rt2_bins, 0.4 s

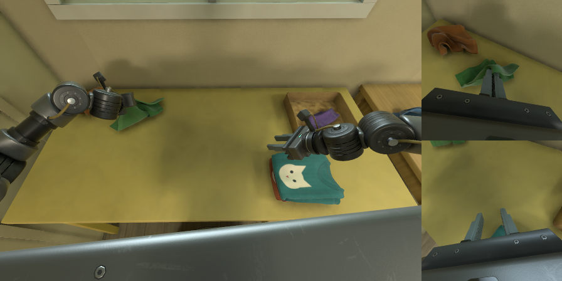R 428 -263 952, 50 45 -74, 67 -74 0, 38. L 667 279 972, 75 11 -65, 15 -99 -1, 3. Base. Head -6 57. Camera 119 -7 1484, 54 -5 -84, -10 -100 0

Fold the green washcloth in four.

0 128 128 128 128 128 128 167 111 118 149 128 131 86 251 128 128 128 128 128
